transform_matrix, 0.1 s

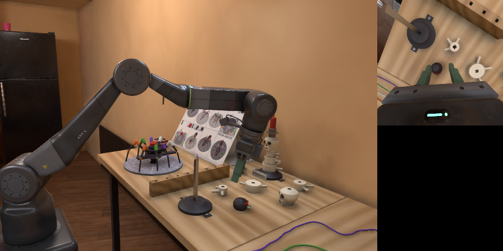R 597 -327 96, -16 17 -97, 82 57 -4, 44. Base. Camera 20 -908 427, 55 81 -22, 83 -56 2
matrix: -0.550 0.819 -0.163 0.597 0.802 0.573 0.169 -0.327 0.232 -0.038 -0.972 0.096; gripper: 0.044
base: 0.000 0.000 0.000

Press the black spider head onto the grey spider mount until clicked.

matrix: -0.651 0.737 -0.179 0.602 0.714 0.676 0.183 -0.363 0.256 -0.008 -0.967 0.075; gripper: 0.062
